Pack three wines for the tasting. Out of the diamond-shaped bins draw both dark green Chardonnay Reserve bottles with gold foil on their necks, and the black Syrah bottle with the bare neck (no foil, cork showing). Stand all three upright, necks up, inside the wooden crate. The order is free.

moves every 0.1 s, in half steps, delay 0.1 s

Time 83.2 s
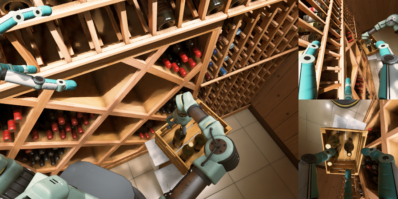C558 R534742364500600500475500597074t500455646i539523646m461522646e553657301 L447572323556557560565514425142t500582647i571459647m429459647e369591300

done
